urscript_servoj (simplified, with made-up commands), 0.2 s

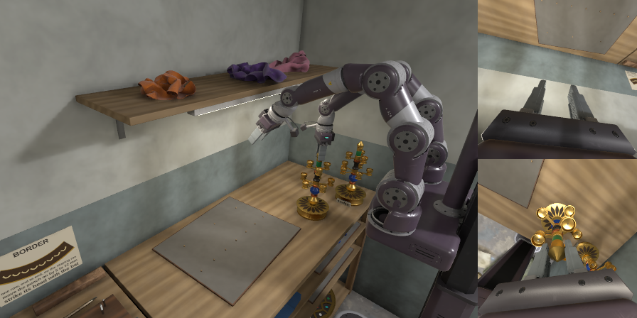R joints -11 18 17 96 0 48 149, 448 -110 305, 0 0 -100, 68 -74 0, 31. L joints 2 5 19 92 -1 27 1, 562 212 451, 60 3 -80, -5 100 1, 45. Torso joints 782. Base. Camera -61 1011 843, 60 -67 -43, -74 -67 2
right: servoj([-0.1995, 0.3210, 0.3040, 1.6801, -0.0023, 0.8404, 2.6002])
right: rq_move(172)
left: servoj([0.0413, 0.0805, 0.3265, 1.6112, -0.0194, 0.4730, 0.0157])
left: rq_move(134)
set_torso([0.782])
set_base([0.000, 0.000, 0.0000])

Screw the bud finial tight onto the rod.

right: servoj([-0.2005, 0.3231, 0.3060, 1.6767, -0.0002, 0.8412, 2.9139])
right: rq_move(255)
set_base([0.000, 0.000, -0.0001])
